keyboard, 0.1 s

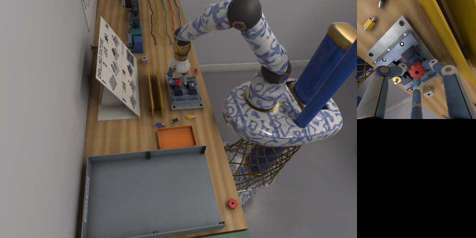R 62 827 854, 0 100 0, -50 1 87, 28, tips 0 -21 146, 21 10 146, -19 12 146. Base. Camera 910, 6 79 61, 100 -7 0

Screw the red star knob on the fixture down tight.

> a1 e12 x15
